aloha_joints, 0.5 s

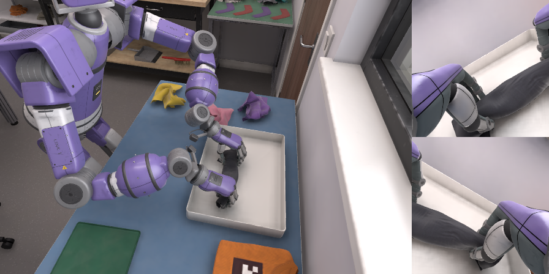R joints 38 29 -24 105 8 -56 37, 559 -180 30, 26 8 -96, 97 -3 26, 13, tips 15 23 126, 20 52 126, 3 50 127, -13 48 122. L joints 99 18 -111 96 13 -68 111, 552 -24 30, 25 -11 -96, -97 -2 -25, 38, tips 17 -11 125, 21 -65 126, 4 -63 127, -12 -61 121. Torso joints 432. Base. Camera 578 -669 762, -15 71 -69, 97 23 3
[1.725, 0.322, -1.944, 1.674, 0.226, -1.181, 1.945, 0.40, 0.017, -0.011, 0.125, 0.021, -0.065, 0.126, 0.004, -0.063, 0.127, -0.012, -0.061, 0.121, 0.670, 0.509, -0.427, 1.835, 0.139, -0.981, 0.643, 0.13, 0.015, 0.023, 0.126, 0.020, 0.052, 0.126, 0.003, 0.050, 0.127, -0.013, 0.048, 0.122, 0.432, 0.000, 0.000, 0.000]

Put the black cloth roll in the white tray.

[1.735, 0.335, -1.932, 1.681, 0.300, -1.152, 1.907, 0.24, 0.016, -0.036, 0.121, 0.020, -0.054, 0.123, 0.004, -0.053, 0.123, -0.012, -0.060, 0.121, 0.704, 0.530, -0.454, 1.832, 0.203, -1.043, 0.646, 0.00, 0.016, 0.051, 0.118, 0.020, 0.037, 0.120, 0.005, 0.041, 0.123, -0.013, 0.047, 0.122, 0.431, 0.000, 0.000, 0.000]
